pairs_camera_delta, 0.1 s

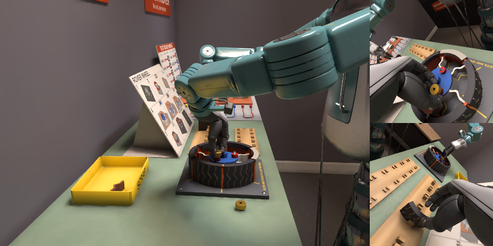R 98 -61 1278, 2 96 27, -14 27 -95, 24, tips 15 27 125, 24 66 125, 7 66 125. L 85 75 860, 1 97 26, -46 24 -86, 26, tips 16 -25 125, 24 -66 125, 7 -67 125. Base. Camera 387, -2 -96 -27

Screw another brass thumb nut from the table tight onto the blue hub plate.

R: position x=+0 y=-1 z=-1 rotation rx=+0.1 ry=+0.0 rz=+0.0 grip=-1 thumb thumb_x=+0 thumb_y=+0 thumb_z=+0 index index_x=+0 index_y=+0 index_z=+0 middle middle_x=+0 middle_y=+0 middle_z=+0 | L: position x=+1 y=+0 z=+0 rotation rx=+0.2 ry=-22.2 rz=-5.9 grip=+2 thumb thumb_x=+0 thumb_y=+0 thumb_z=+0 index index_x=+0 index_y=-3 index_z=+1 middle middle_x=+0 middle_y=-1 middle_z=+0
